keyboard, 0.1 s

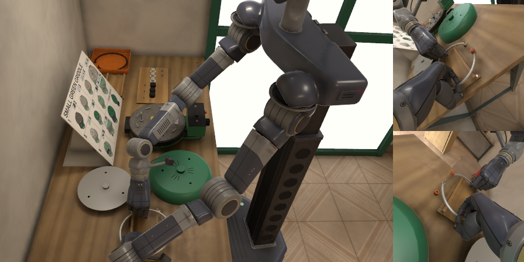R -98 1076 697, 0 100 0, 9 0 -100, 0, tips 19 39 105, 19 55 107, 7 43 69, -10 40 61, -21 40 55. L -94 1077 532, 0 100 0, -4 0 -100, 0, tips 18 -39 105, 19 -54 107, 7 -43 68, -10 -40 60, -21 -39 55. Base. Camera 1092, 5 69 72, 100 -8 0

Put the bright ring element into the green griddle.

R> r4 middle 0 0 -1 little 0 1 -1 L> r5
